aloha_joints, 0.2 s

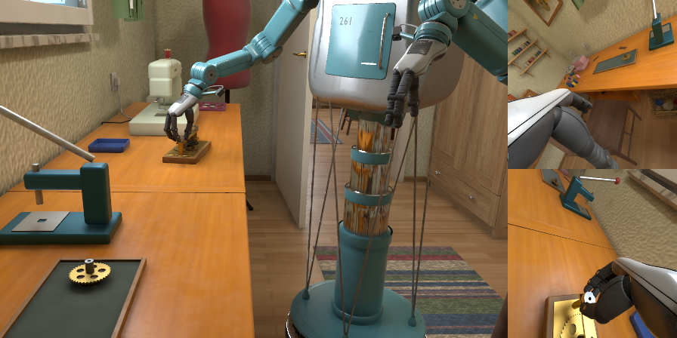R joints -12 48 0 94 42 -41 6, 387 -459 83, -1 -1 -100, 100 -1 -1, 17, tips 14 29 123, 23 60 125, 5 62 125. L joints 7 39 -4 132 24 -94 36, 406 318 270, 0 0 -100, -98 -19 0, 96, tips 15 12 123, 21 -106 124, 4 -106 125. Torso joints 422. Base. Camera 1175 748 413, -65 -70 -29, -74 67 2
[0.126, 0.684, -0.068, 2.306, 0.416, -1.640, 0.636, 1.00, 0.015, 0.012, 0.123, 0.021, -0.106, 0.124, 0.004, -0.106, 0.125, -0.205, 0.832, -0.008, 1.637, 0.737, -0.715, 0.110, 0.18, 0.014, 0.029, 0.123, 0.023, 0.060, 0.125, 0.005, 0.062, 0.125, 0.422, 0.000, 0.000, 0.000]

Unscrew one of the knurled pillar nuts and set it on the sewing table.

[0.126, 0.685, -0.068, 2.306, 0.416, -1.640, 0.636, 1.00, 0.015, 0.012, 0.123, 0.021, -0.106, 0.124, 0.004, -0.106, 0.125, -0.122, 1.006, -0.185, 1.499, 1.272, -0.597, -0.436, 0.02, 0.015, 0.046, 0.118, 0.022, 0.050, 0.121, 0.005, 0.053, 0.121, 0.422, 0.000, 0.000, 0.000]
